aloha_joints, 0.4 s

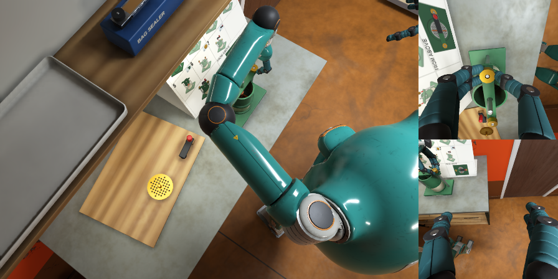R joints 4 73 68 136 104 -98 110, 320 -375 312, 66 25 -71, 35 -94 0, 126, tips 0 -75 146, 12 74 147, -12 74 147. L joints 105 33 -67 78 -87 97 -100, 513 4 159, -1 0 -100, -98 -21 1, 19, tips 0 18 145, 12 -17 146, -12 -18 147. Torso joints 455. Base. Camera 159 435 1048, 25 -17 -95, -58 -81 -1
[1.837, 0.578, -1.176, 1.361, -1.517, 1.695, -1.752, 0.15, 0.000, 0.018, 0.145, 0.012, -0.017, 0.146, -0.012, -0.018, 0.147, 0.072, 1.278, 1.188, 2.376, 1.808, -1.716, 1.924, 1.00, 0.000, -0.075, 0.146, 0.012, 0.074, 0.147, -0.012, 0.074, 0.147, 0.455, 0.000, 0.000, 0.000]

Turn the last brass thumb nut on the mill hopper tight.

[1.827, 0.583, -1.161, 1.372, -1.527, 1.704, -2.649, 0.03, 0.000, 0.013, 0.143, 0.012, -0.014, 0.145, -0.012, -0.013, 0.145, 0.072, 1.277, 1.188, 2.377, 1.808, -1.716, 1.925, 1.00, 0.000, -0.075, 0.146, 0.012, 0.074, 0.147, -0.012, 0.074, 0.147, 0.455, 0.000, 0.000, 0.000]
